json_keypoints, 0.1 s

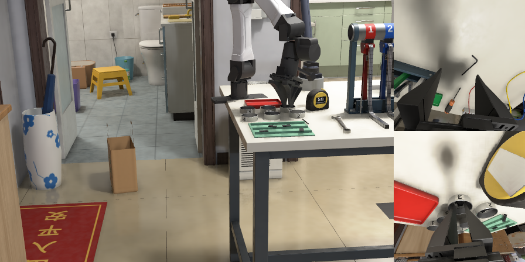R 290 -201 17, 21 -26 -94, 78 63 0, 20. L 292 377 132, 2 0 -100, -2 100 0, 75. Camera 1920 -837 457, -94 19 -29, 21 98 -3
{"right": {"points": [264.8, -169.4, 130.3, 274.6, -213.5, 17.4, 305.8, -188.5, 17.4]}, "left": {"points": [289.6, 376.5, 251.7, 290.4, 424.4, 131.9, 292.6, 329.5, 131.5]}}

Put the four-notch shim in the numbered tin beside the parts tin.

{"right": {"points": [267.9, -168.2, 146.9, 277.7, -212.2, 33.9, 309.1, -187.4, 34.0]}}
